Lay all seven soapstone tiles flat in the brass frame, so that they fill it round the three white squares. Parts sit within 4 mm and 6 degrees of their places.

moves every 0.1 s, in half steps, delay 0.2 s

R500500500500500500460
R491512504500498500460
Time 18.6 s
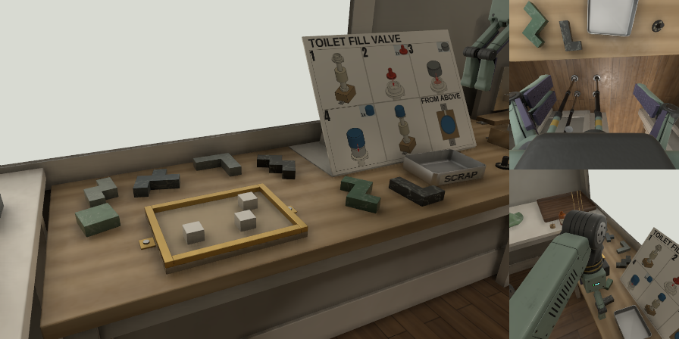C525 R599536404500600500593500536120e674501360

R475530512500498500460
R453554523500496500460
R435574535500494500460
R422588541500492500460e458510574
R418594542501492502460
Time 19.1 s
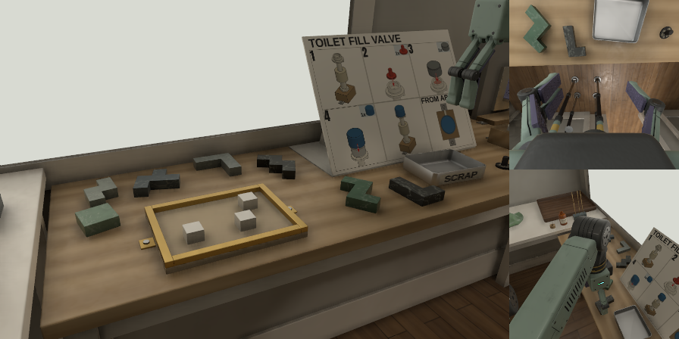C525 R593544407500600500593500538097e672502365

R426586539501494502461
R436574534501494502500
R450556525
R462540519
R479524512503498501500
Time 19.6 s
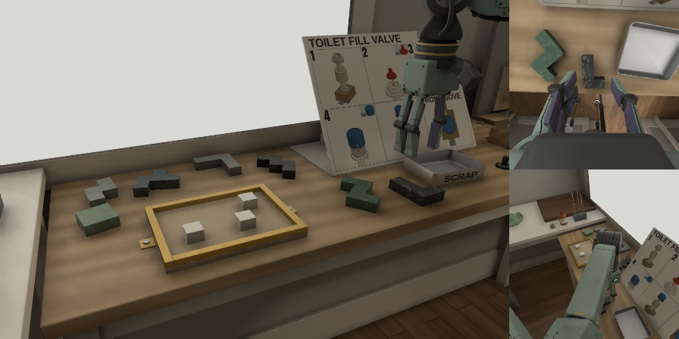C525 R574566417501600499590500543052e660507385

R492510506
hold
hold
R500502500
R500516500
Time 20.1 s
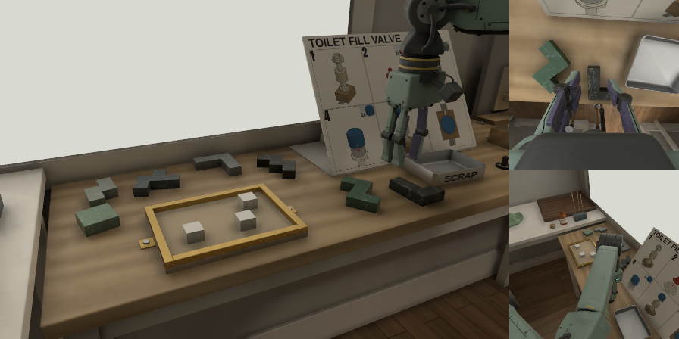C525 R570570419500600500590500544045e656509389

R500530500
R500540500
R499544498
R499540498
R499530498
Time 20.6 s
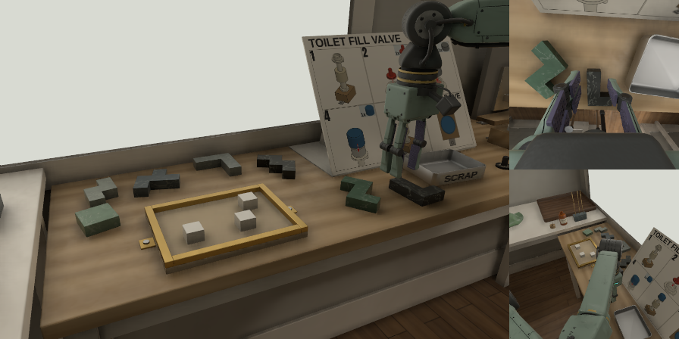C525 R570576419500600500590500544045e656511390

R500516500
hold
hold
hold
R500500500500500500470
hold
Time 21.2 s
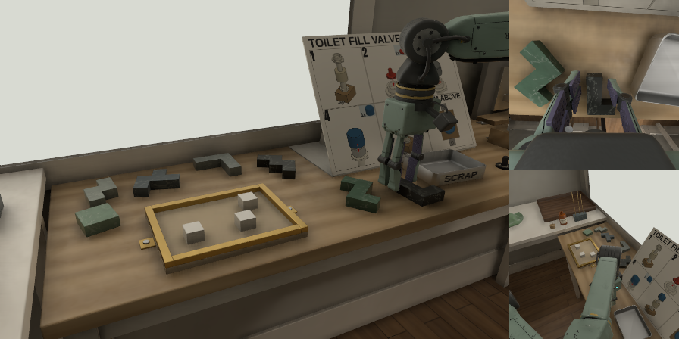C525 R570582419500600500590500544045e656514391

hold
hold
hold
hold
hold
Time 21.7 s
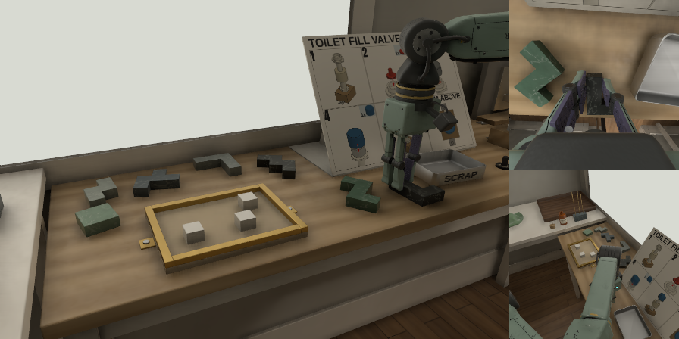C525 R570582419500600500590500544027e656514391

hold
hold
hold
R500476500
R500452500500504500500e497472490
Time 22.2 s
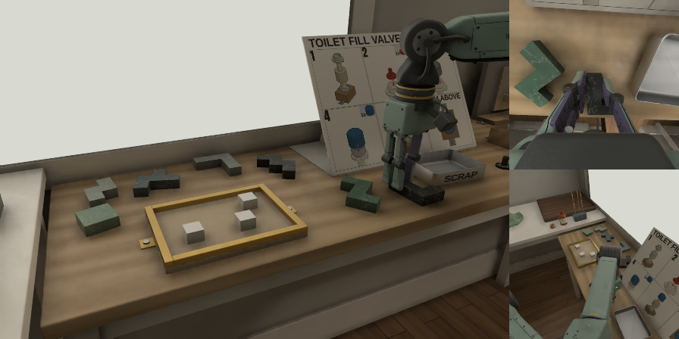C525 R570582419500600500590500544026e656514391

R497446499500518500500e495464489
R492456497500534500500e491484500
R479460493498552501500e486498512
R465460488498566501500e475502521
R454466485499574498500e464494527
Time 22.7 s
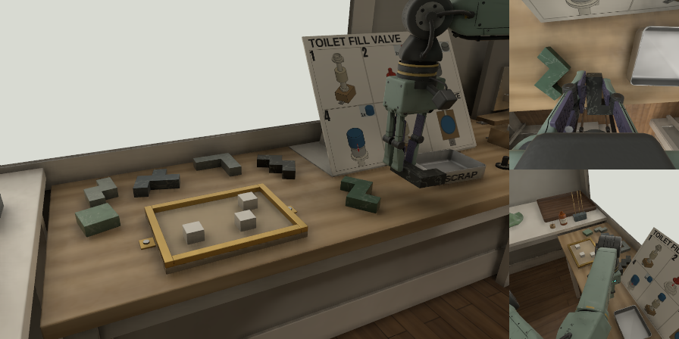C525 R569571418500600500596500528026e655509390

R448478481499574498500e459486525
R446488480500574500500e455492527
R446494480500574500500e455498527
R443498479500576500500e453510532
R443500479500578500500e451498527
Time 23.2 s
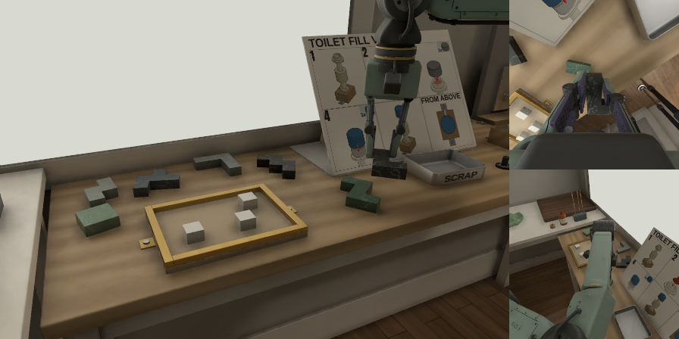C525 R556565414500600500593500463026e646508396

R443502479500576500500e451500527
R443502479501576502500e450502525
R443502479499574503500e452498519
R445500478498576501500e448506521
R445498478500576500500e446500518
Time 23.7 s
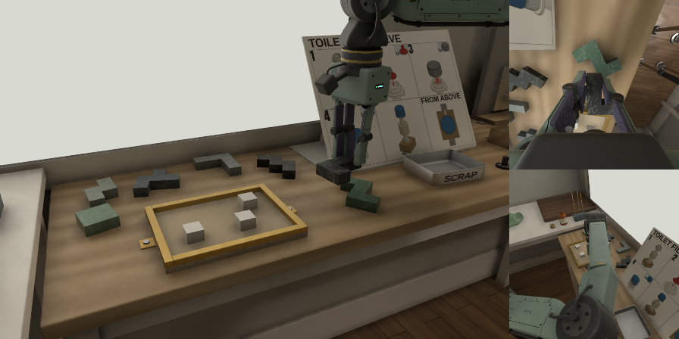C525 R541565408500600501548500412026e633508403

R443500479501578502500e444504517
R443500479501576502500e447504515
R442502477500576500500e442502513
R443502479500576500500e440510514
R443502479501576502500e444506510
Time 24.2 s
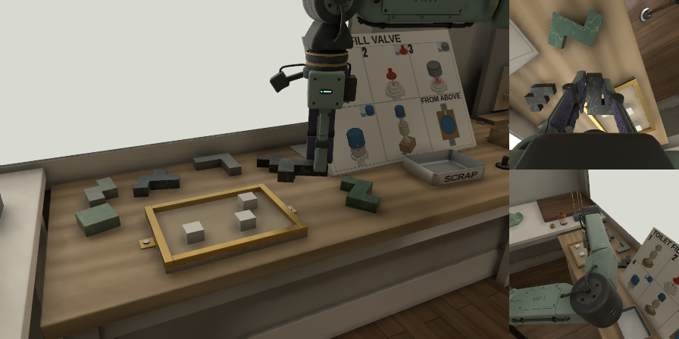C525 R526566402500600500481500402026e618508408

R443504479501576502500
R443506479501576502500e445496502
R448510481501572502500e450516507
R456516484501564502500
R472520489500544500500
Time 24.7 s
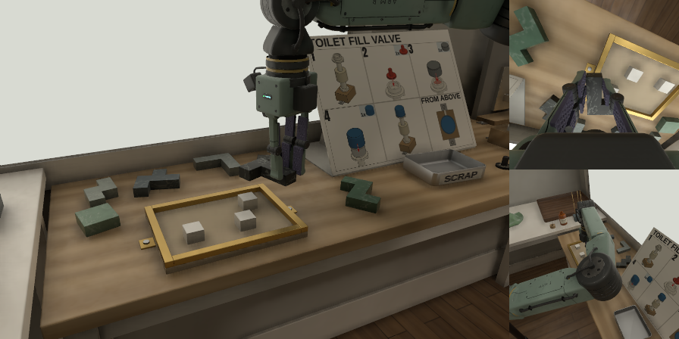C525 R511567397500600500423501436026e602508410

R484518495501524502500
R495512498501510502500
hold
hold
hold
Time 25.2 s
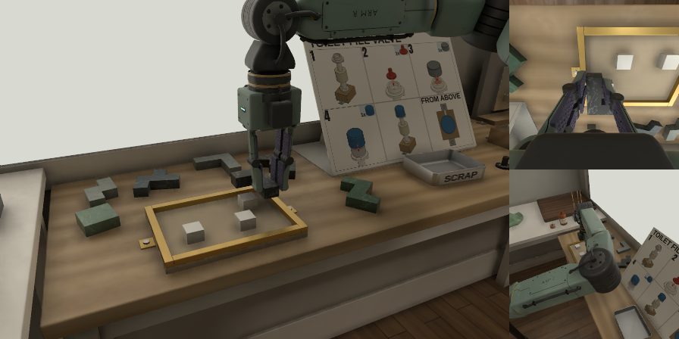C525 R506571395500600500408500461026e595510410

hold
R501504502
R503508501
R503510501500498500500
R503510501
R500510500
R500512500
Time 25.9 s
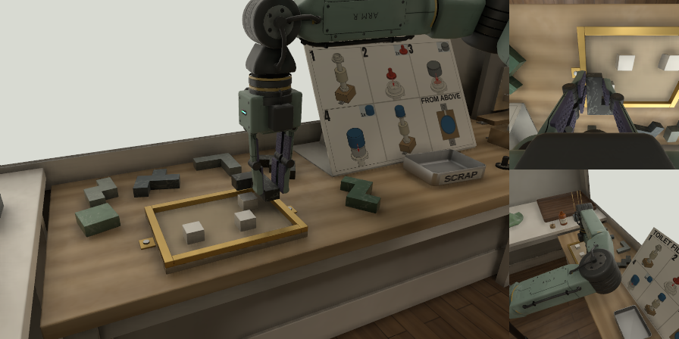C525 R506573395500600500408500460026e595511410

R500510500
R500510500
R500510500
R499510498
R500510500
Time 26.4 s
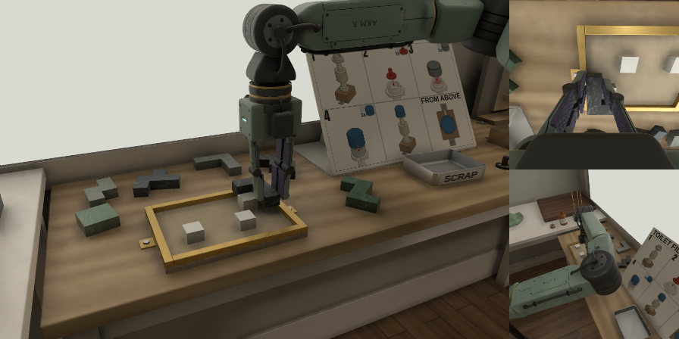C525 R506576395500600500408500460026e595512411

R500510500
R500510500
hold
hold
R500500500
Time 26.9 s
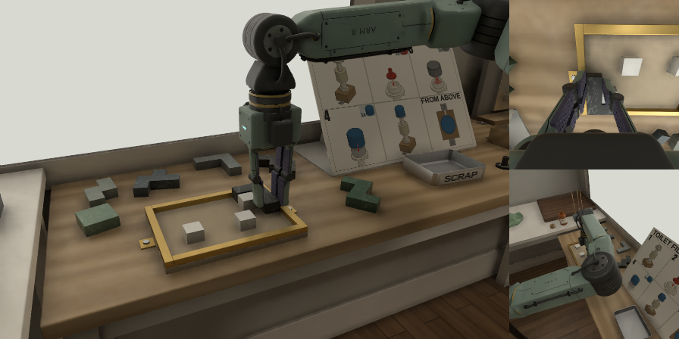C525 R506579395500600500408500460026e595513411

hold
R500502500500500500515
R500502500500500500509
hold
hold
hold
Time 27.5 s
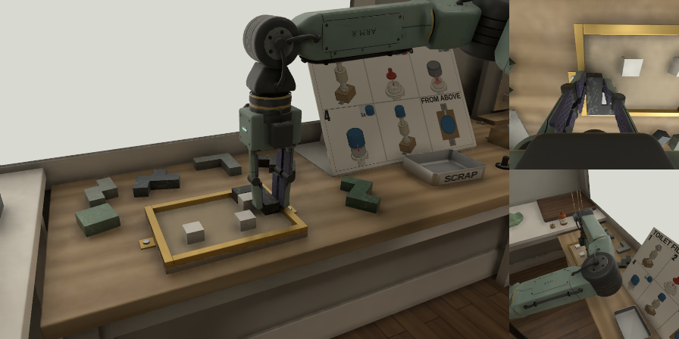C525 R506579395500600500408500460033e595514411

hold
R500478500500500500510
R499456507
R487444537
R472450570
R460468595
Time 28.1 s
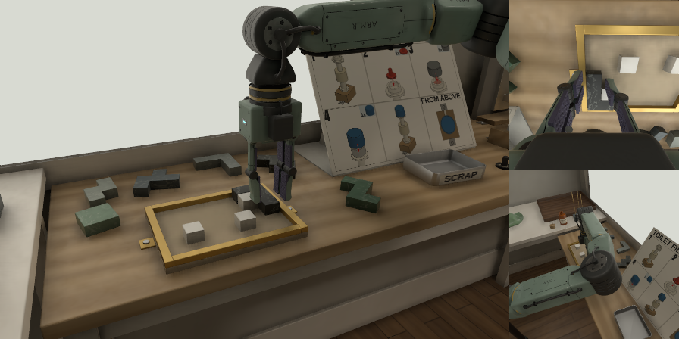C525 R506575396500600500408500460039e595511411

R457490608
R456504611
R457506608
R462506595
R469506578
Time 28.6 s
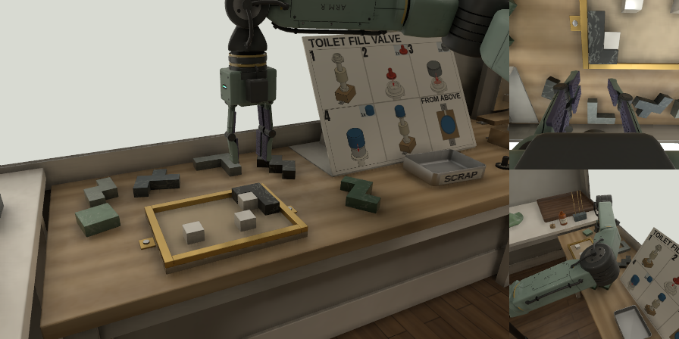C525 R497568419500600499408500460046e586513410

R477506558503498501500
R484504539
R491502522
hold
hold
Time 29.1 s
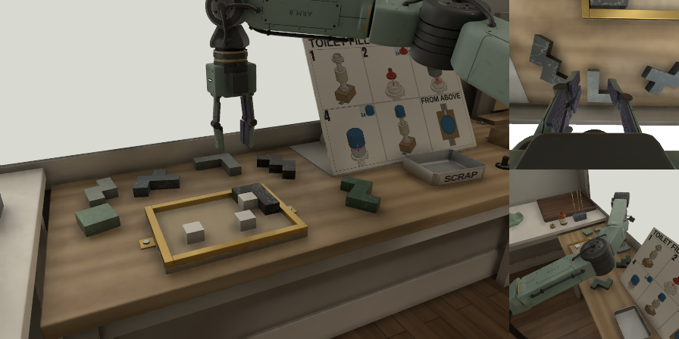C525 R489569438500600499409500459046e574517408

hold
R502516499500502500500
R502534499500504500500
R502548499500504500500
R502548499500504500500
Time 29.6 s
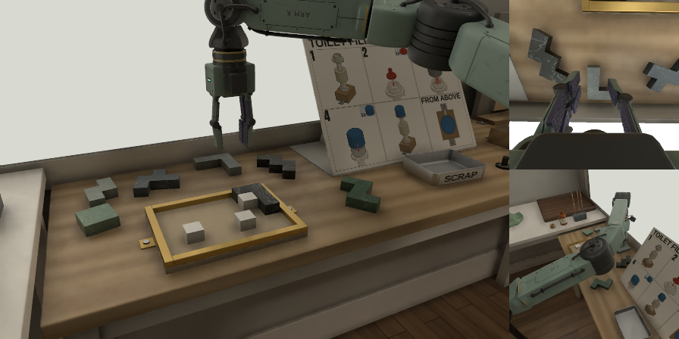C525 R489570438500600500409500459046e574517408

R502542499
R501532502
R500518500
hold
hold
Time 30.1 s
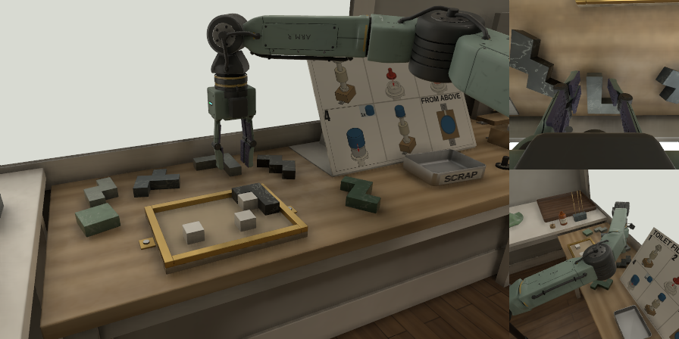C525 R489581438500600500408500462046e575522410

hold
R500500500500500500470
hold
hold
hold
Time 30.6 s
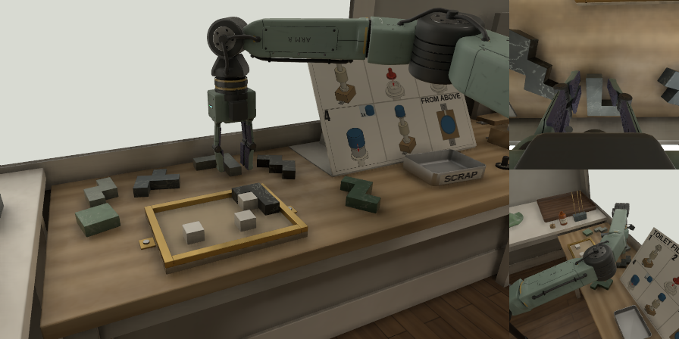C525 R489582438500600500408500462042e575522410

hold
hold
hold
hold
hold
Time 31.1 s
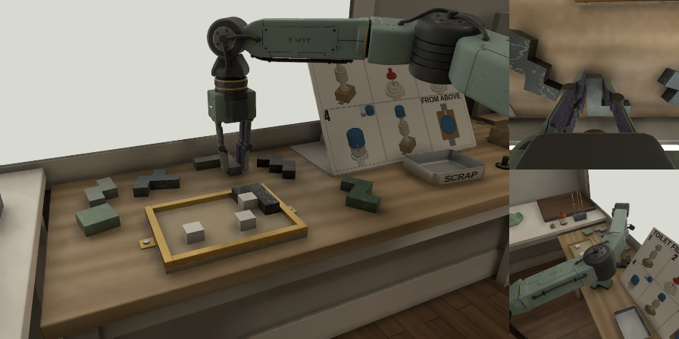C525 R489582438500600500408500462027e575522410

hold
R500476500
R500452500500498500500
R498446496501484502500
R496456493500468500500
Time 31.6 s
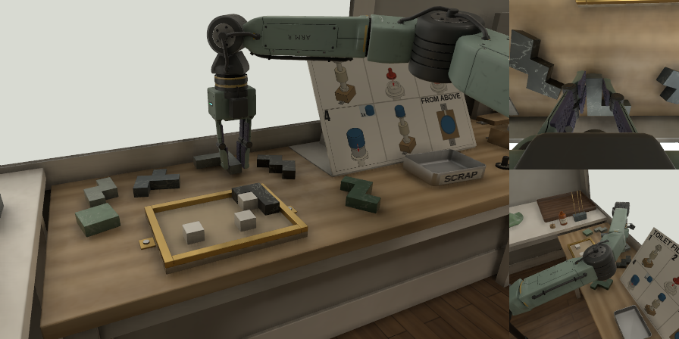C525 R489579438500600500408500462026e575522410

R492460484500450500500
R488458470500434500500
R486464458500426500500
R483476452500426500500
R481486447500424500500
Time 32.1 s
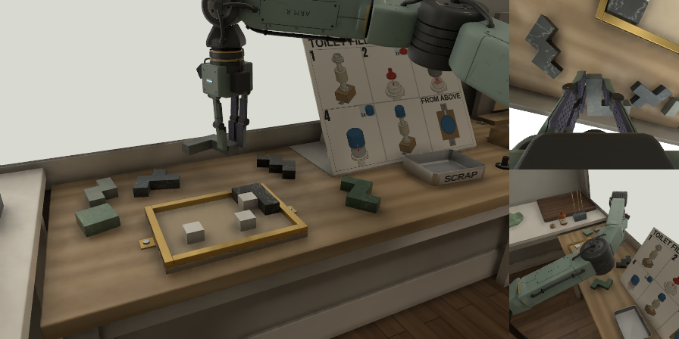C525 R488567434500600500431500428026e574517408

R481492447500426500500
R481496447498426501500
R481500447498426501500
R480502445501426502500
R480500445501426502500
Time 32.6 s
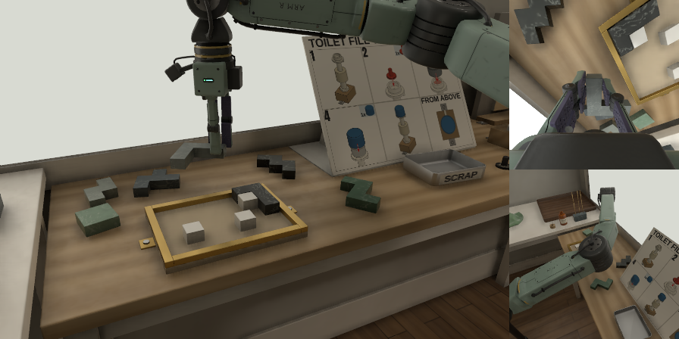C525 R483565420501600500492500400026e572516407

R482500444498426501500
R482500446498428501500
R480502445498426501500
R480500445500424500500
R481500447500426500500
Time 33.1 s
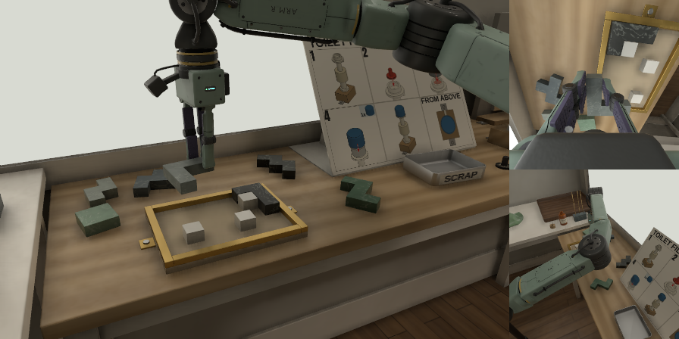C525 R478565406500600500557500418026e568517406

R480500445498424501500
R481502447498426501500
R480502445498426501500
R482506444500426500500
R482508446500428500500
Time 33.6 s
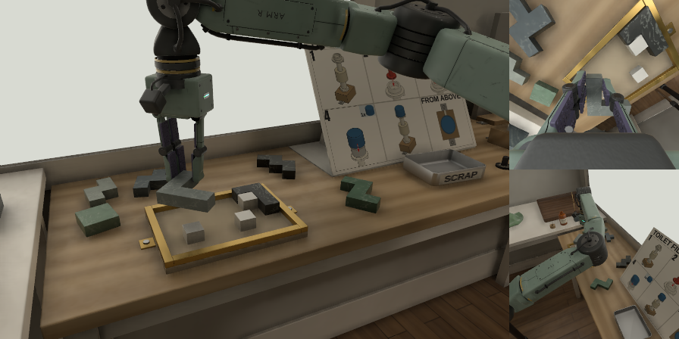C525 R473566391500600500596500472026e562519404

R483514452498430501500
R485520461498438501500
R491524473498456501500
R496522487499476498500
R498512496499490498500
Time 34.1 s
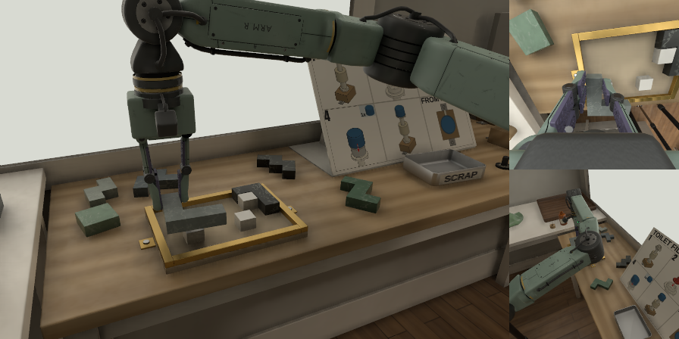C525 R468570379500600500594500533026e556522401

R500502500
hold
hold
R500500500500500500500
R501502502
R501506502
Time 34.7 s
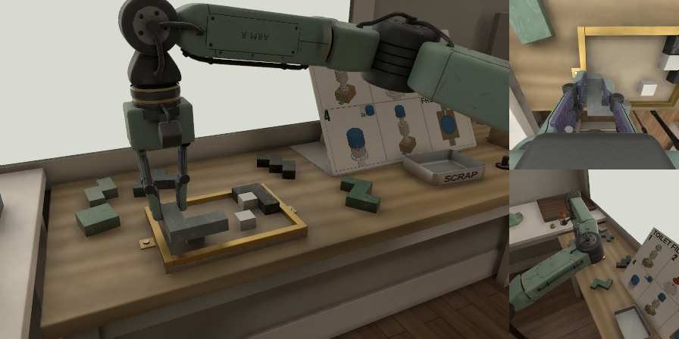C525 R468572378500600500592500539026e555524401

R501508502
R500510500
R500510500
R500510500
R500510500
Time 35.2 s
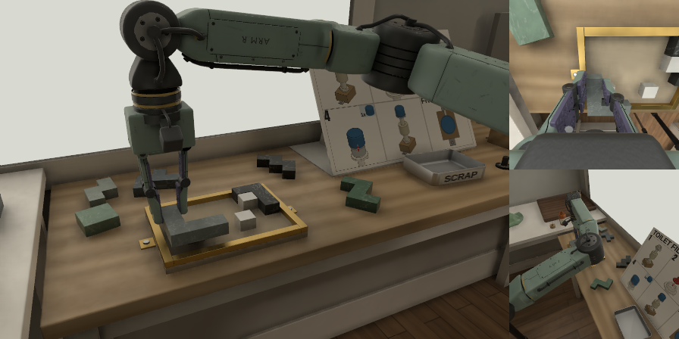C525 R468574378500600500592500540026e555525402

R500510500
R500510500
R500510500
R502510499
R502510499
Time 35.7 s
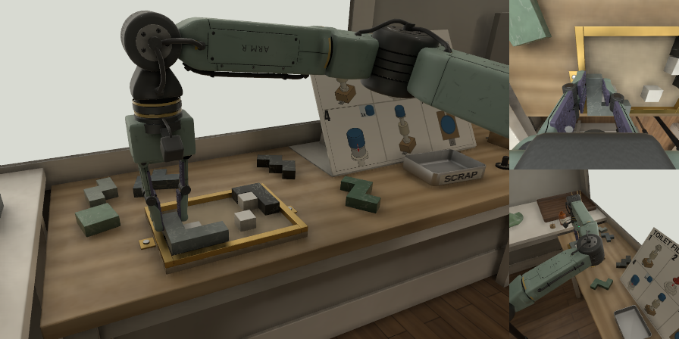C525 R468577378500600500592500540026e555526402

hold
hold
R500502500500500500514
R500502500500500500509
hold
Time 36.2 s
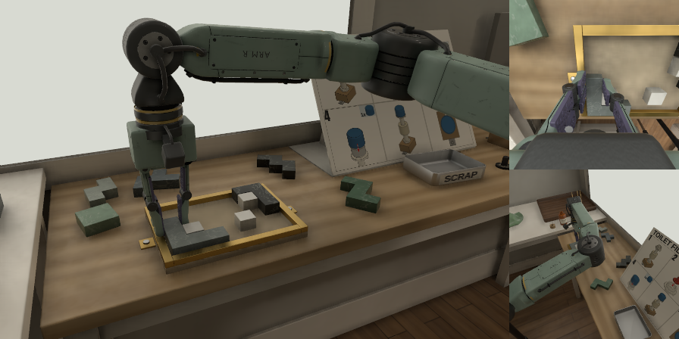C525 R468579378500600500592500540026e555527402

hold
hold
hold
R500478500500500500510
R508456503500498500500
R536442509500492500500e529480513
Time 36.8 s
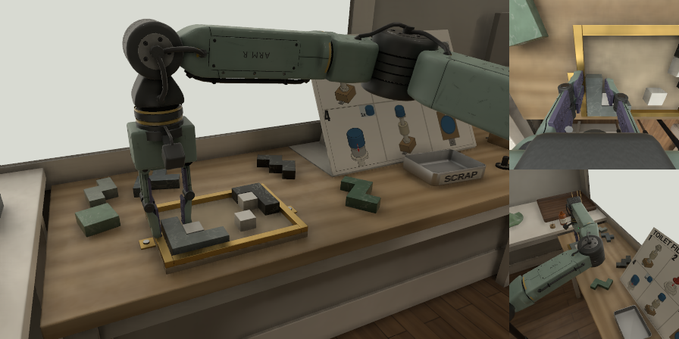C525 R468580378500600500592500540036e555527402

R570446519500484500500
R597466526500478500500
R613486531500474500500e611484539
R621500532499474498500e621478532
R623502533498474496500e621486525
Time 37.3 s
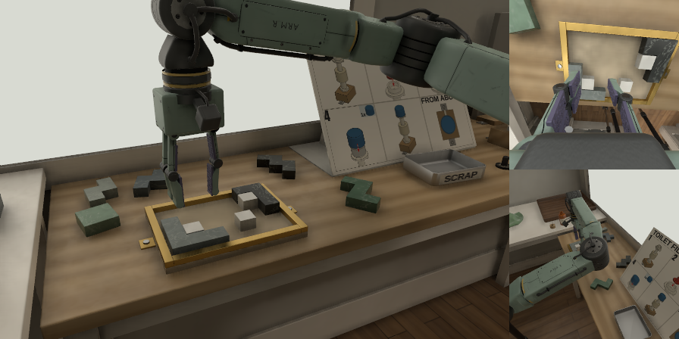C525 R481568382499600500587501549046e567523407

R622504531499474498500
R622504531499472498500
R620504530499472498500e623506502
R618504531499474498500e625488487
R621504532499474498500e628496479
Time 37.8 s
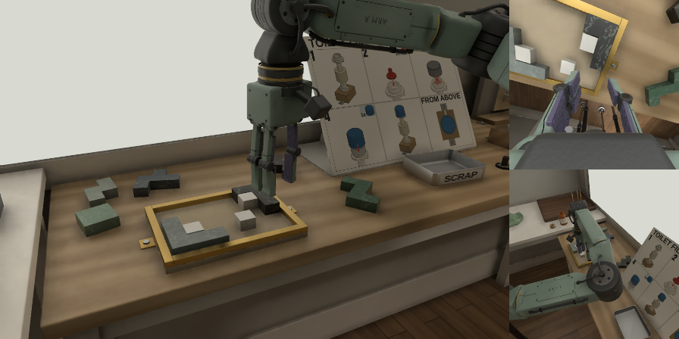C525 R512568390499600501573500568046e599522413

R613504529499476498500e617514476
R600504527499478498500
R582504522498482496500e583500470
R562502516499488498500e566478467
R540500509501494497500e542480477
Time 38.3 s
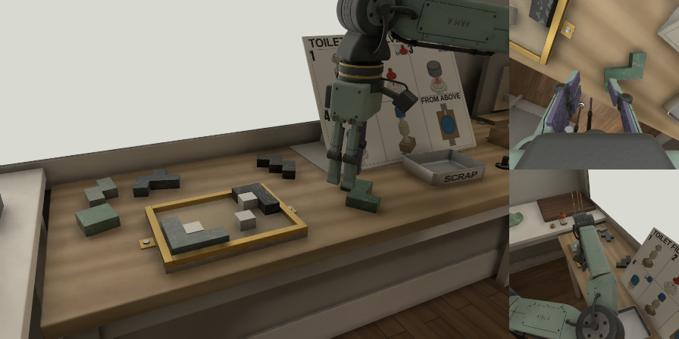C525 R541569398499600500557500582046e631524409

R521500505e517492489
Re505498497
hold
R500500500
R500504500
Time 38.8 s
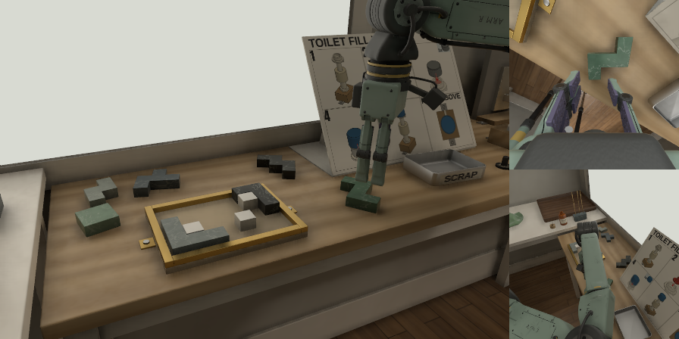C525 R551569400500600500551500586046e641521404

R502518499500498500500
R502532499
R502544499498498501500
R500546500500496500500
R500542500
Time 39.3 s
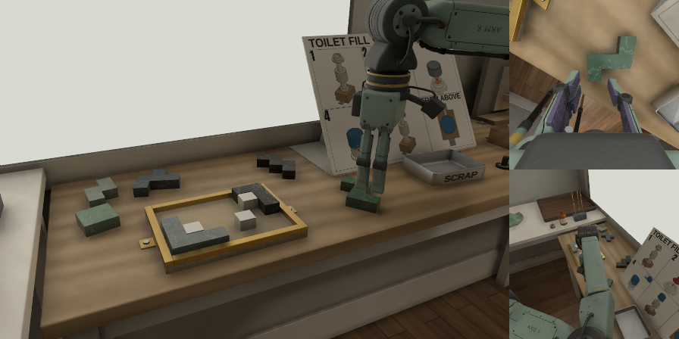C525 R551574400500600500551500586046e641523404

R500530500
R500516500
R500506500
hold
hold
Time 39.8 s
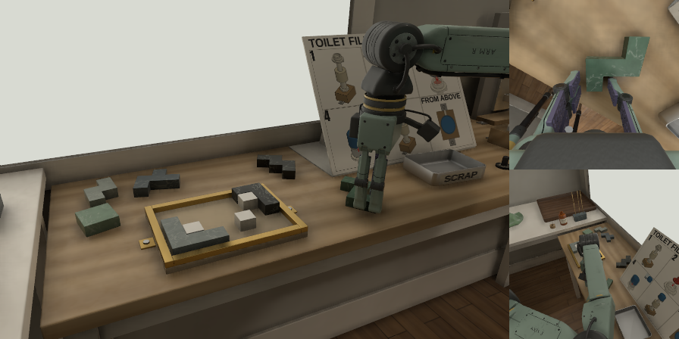C525 R551582400500600500549500587046e641527404

R500500500500500500470
hold
hold
hold
hold
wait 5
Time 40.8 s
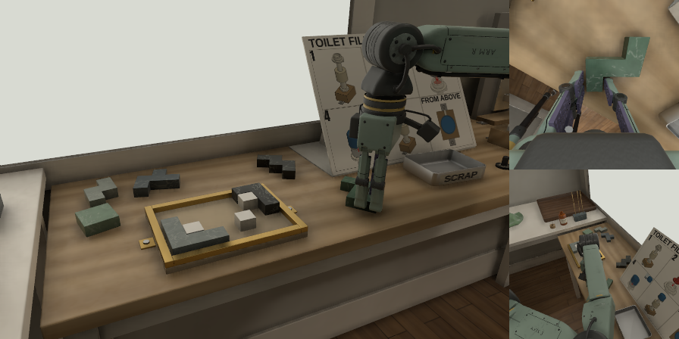C525 R551582400500600500549500587030e641528404

hold
hold
hold
hold
R500476500
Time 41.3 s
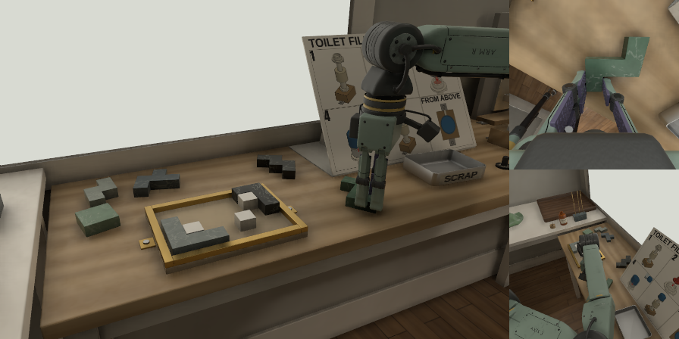C525 R551582400500600500549500587027e641527404

R500454500500502500500
R496446500500514500500
R487450500500528500500
R465450502500546500500
R445454501500562500500
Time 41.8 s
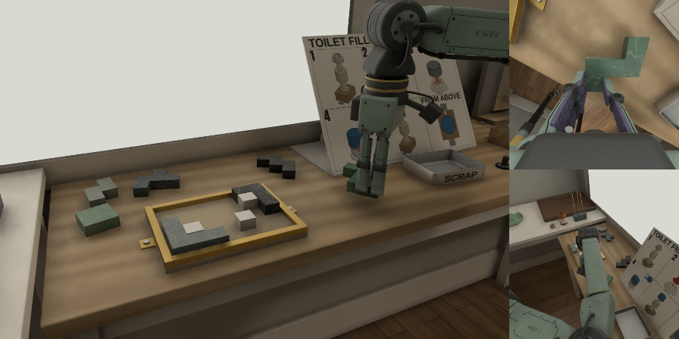C525 R551573400500600500555500583026e641524404

R428468498501568502500
R420484500503570501500
R415494500503572501500
R415498500501572502500
R414500498501572502500e416496515
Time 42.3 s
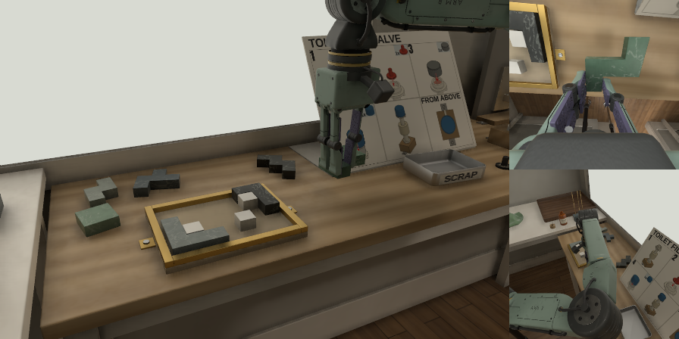C525 R534565400501600500592499540026e626512407

R415502500501572502500e415504513
R414504498501572502500
R415500500503570501500e417500503
R414500498503570501500e415514504
R413504500500572500500
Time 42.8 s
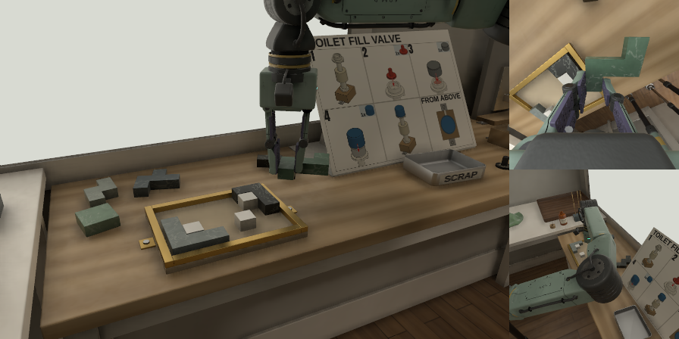C525 R512566400500600499597500476026e604508409

R415506500500572500500
R420506500503570501500
R426514499503566501500
R437522500503558501500
R460526500501540502500
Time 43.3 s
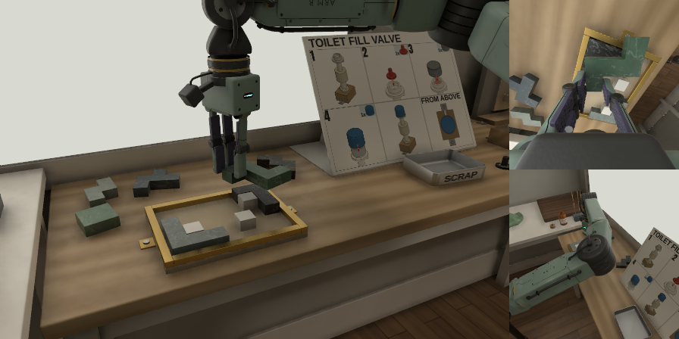C525 R489567399500600500563500422026e581509408

R482524500500522500500
R496514502500508500500
R500504500
hold
hold
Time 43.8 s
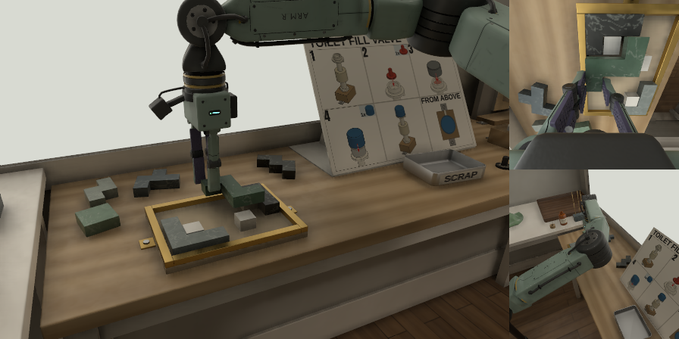C525 R482573399500600500541500409026e572511406

R500500500
R500502500
R500506500
R500508500
R500510500
R500510500
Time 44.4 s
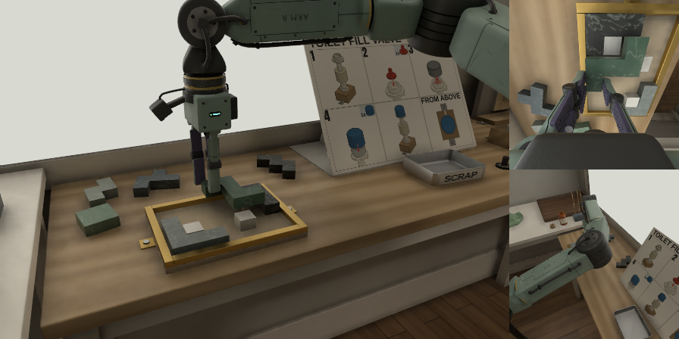C525 R482573399500600500541500409026e572511406

R500510500
R499510498
R501510497
R502510499
R501510502
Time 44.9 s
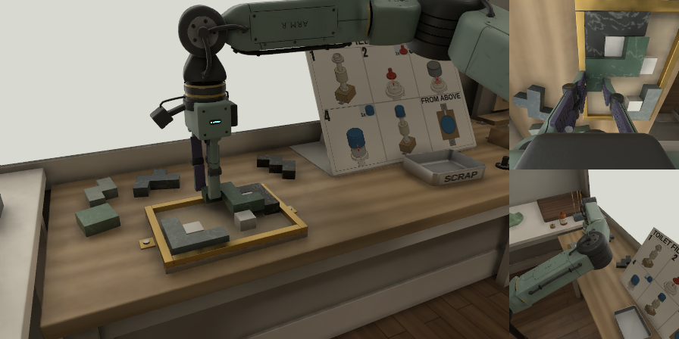C525 R481576399500600500541500409026e572512406

R500510500
R500510500
hold
R500502500
hold
